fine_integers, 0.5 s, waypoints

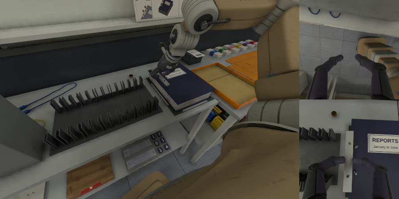R 446 -369 108, 47 -7 -88, -18 -98 -1, 14, tips 0 -16 130, 0 14 131. L 319 410 172, 0 0 -100, 0 -100 0, 30, tips 0 24 146, 0 -23 147. Base. Head -37 46. Camera 101 -48 428, 56 -41 -72, -60 -80 0
44590,-36933,10795,30043,-2729,7581,1383,0,-1638,13032,0,1405,13071,31852,40993,17213,-31405,1,41,2981,0,2355,14588,0,-2286,14667,0,0,0,-6383,8011

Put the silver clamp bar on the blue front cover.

44168,-38236,10384,30150,-2899,7646,0,0,-1014,12666,0,394,12549,31855,41015,17204,-31397,2,44,3030,0,2352,14592,0,-2318,14675,-7,-5,0,-6359,8001
